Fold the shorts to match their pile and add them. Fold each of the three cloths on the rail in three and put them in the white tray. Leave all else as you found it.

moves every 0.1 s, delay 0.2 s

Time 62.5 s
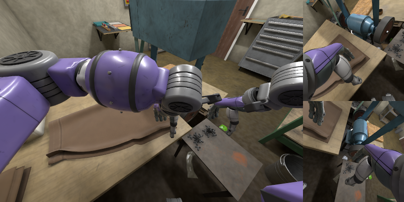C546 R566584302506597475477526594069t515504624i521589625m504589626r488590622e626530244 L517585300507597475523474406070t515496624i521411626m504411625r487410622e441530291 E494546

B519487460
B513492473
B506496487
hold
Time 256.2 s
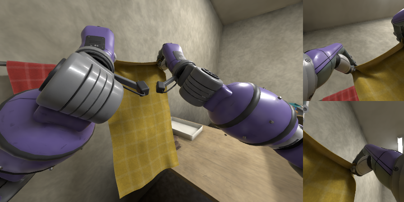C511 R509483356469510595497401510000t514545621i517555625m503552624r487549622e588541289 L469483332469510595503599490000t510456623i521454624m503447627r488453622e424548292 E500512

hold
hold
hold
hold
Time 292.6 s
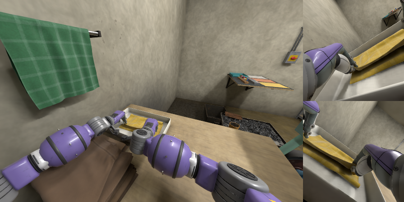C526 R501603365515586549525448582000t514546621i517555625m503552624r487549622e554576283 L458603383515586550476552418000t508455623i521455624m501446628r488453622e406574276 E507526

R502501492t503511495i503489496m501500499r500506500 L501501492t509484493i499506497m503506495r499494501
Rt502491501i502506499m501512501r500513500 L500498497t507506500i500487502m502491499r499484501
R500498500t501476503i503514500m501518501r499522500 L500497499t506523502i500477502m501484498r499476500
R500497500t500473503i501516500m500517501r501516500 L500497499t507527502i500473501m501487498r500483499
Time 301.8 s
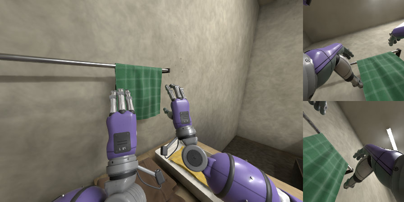C511 R518520355473476593507403477090t515495624i521600626m504599625r488600622e592574279 L481522326472476593493597523090t515506624i521401625m504401625r488400622e422584278 E500512

R495525510503499501500 L495525511503500501500
R494527513503499501500 L494526514503499501500e492504492
R493525515503500501500 L494525515503499501500e494502495
R493521516503500501500 L493521516503500501500
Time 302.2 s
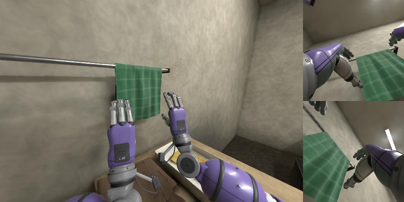C511 R516529359472473592508404474090t515495624i521600626m504599625r488600622e589578279 L480531330473472592492596526090t515506624i521401625m504401625r488400622e419586275 E500512

R493519517503499501500 L493518517503500501500
R493513518503499501500 L494514518503500501500
R493510520503500500500 L493510520502499501500
R493506521 L493506521
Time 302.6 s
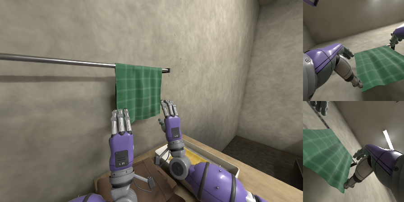C511 R513538366472468590510405469090t515495624i521600626m504599625r488600622e582580281 L477540337472467590490595531090t515506624i521401625m504401625r488400622e417587273 E500512

R492505523500500500500 L492504523500500500500
R492503524 L492503524e502493506
R493502525 L492502525e503492507
R494501521 L494501520
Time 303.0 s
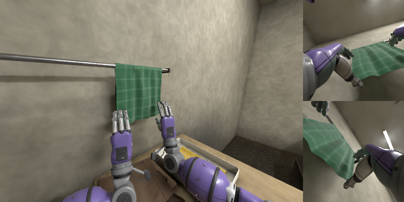C511 R510540375472465589510406467090t515495624i521600626m504599625r488600622e573579286 L474542346472466590490594533090t515506624i521401625m504401625r488400622e418586274 E500512

R496501515 L496500514
R498500507 L498500507
hold
L500500500
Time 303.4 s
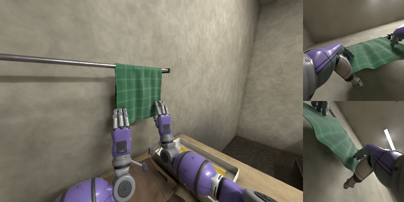C511 R507541383472465590510406467090t515495624i521600626m504599625r488600622e564575290 L471543354472466590490594533090t515506624i521401625m504401625r488400622e419584276 E500512

hold
hold
hold
hold
hold
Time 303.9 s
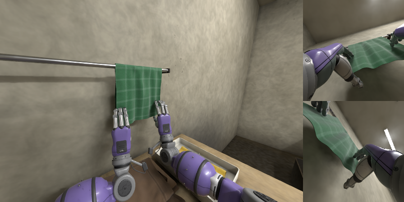C511 R507541383472466590510406467090t515495624i521600626m504599625r488600622e564575290 L471543354472466590490594532090t515506624i521401625m504401625r488400622e419584276 E500512

hold
Rt500505500i500496500m500494500r500495500 Lt500494500i500506500m500505500r500505500
Rt500511500i500490500m500489500r500489500 Lt500489500i500511500m500511500r500511500
Rt500511500i500490500m500488500r500489500 Lt500489500i500511500m500512500r500511500
Rt500510500i500491499m500488500r500489500 Lt500489500i500511500m500512500r500511500
Rt500511500i500491500m500488500r500488500 Lt500489500i500512500m500512500r500512500
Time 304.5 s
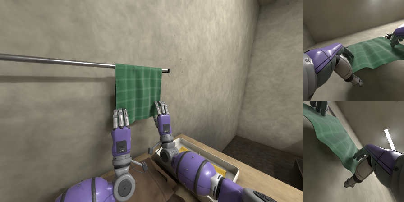C511 R507541383472466590510406467079t515500625i521594626m504594625r488594622e564575290 L471543354472466590490594532078t515500625i521407626m504406625r488406622e419584276 E500512

Rt500510500i500489500m500488500r500488500 Lt500490500i500511500m500512500r500512500
Rt500509500i500489500m500495500r500495500 Lt500491500i500505500m500505500r500505500
Rt500502500i500495500m500496500r500496500 Lt500498500i500504500m500504500r500504500
Rt500502500i500496500 Lt500497500
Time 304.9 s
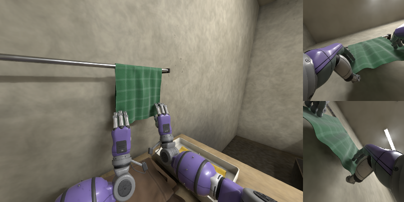C511 R507541383472466590510406467051t515513625i521582626m504578625r488579622e564575290 L471543354472466590490594532050t515486625i521422626m504422625r488421622e419584276 E500512

Rt500503499i500497499r500495500 Lt500496499i500504499r500506500
Rt501516497i500490498m500495499r500493500 Lt501484497i500510498m500505499r500507500
Rt502525494i499485497m500492498r500493500 Lt502477495i500514497m500508498r500507500
Rt502527492i499484496m500490497r500495500 Lt502474492i500515496m500510497r500505500
